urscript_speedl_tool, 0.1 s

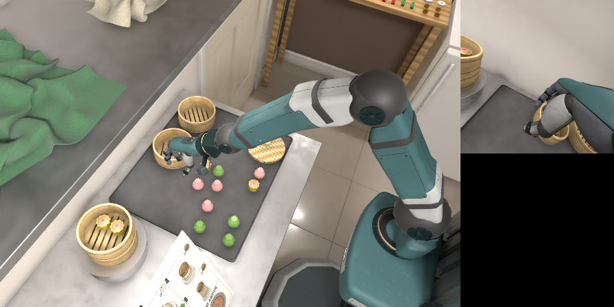R -98 859 568, -21 97 -9, -81 -12 57, 24, tips 15 20 125, 15 73 125, 6 43 74. Base. Camera 1016, 5 81 59, 100 -7 0

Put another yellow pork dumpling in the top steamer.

speedl(in_tool([-0.142, -0.018, 0.011, -0.10, 0.30, 0.63]), a=5)
rq_move(194)
set_thumb([0.000, 0.000, 0.000])
set_index([0.000, 0.000, 0.000])
set_middle([0.000, 0.000, 0.000])
set_base([0.000, 0.000, 0.00])
